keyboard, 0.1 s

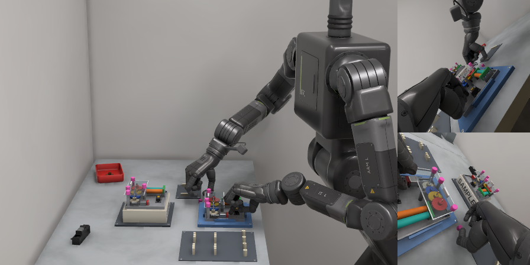R 3 743 1921, -6 100 -3, -84 -7 -54, 8, tips 17 30 107, 18 64 108, 6 43 74, -10 40 65, -22 39 59. L 95 732 1783, -54 82 17, 71 56 -43, 0, tips 21 -44 80, 18 -46 124, 6 -44 74, -10 -40 66, -22 -39 59. Base. Camera 762, 0 27 96, 100 0 0

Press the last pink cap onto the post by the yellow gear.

R> f1
